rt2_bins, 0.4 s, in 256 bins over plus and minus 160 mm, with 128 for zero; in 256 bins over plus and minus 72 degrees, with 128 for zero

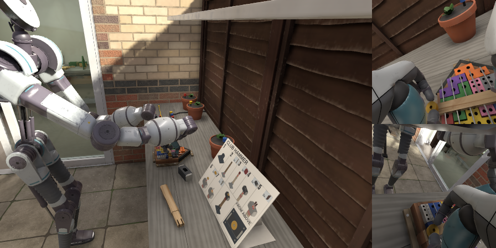R 715 -82 831, 1 2 -100, -69 72 0, 8, tips 24 37 133, 26 77 135, 9 54 92. L 716 87 829, 0 -1 -100, -97 -26 1, 10, tips 24 -36 133, 26 -78 135, 9 -54 92. Base. Camera 570 -1225 1571, 19 89 -42, 98 -20 2

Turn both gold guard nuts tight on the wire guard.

0 129 126 128 128 129 49 255 129 131 127 129 125 127 128 128 123 129 127 127 128 128 50 255 128 125 128 129 131 128 128 128 123 128 128 128
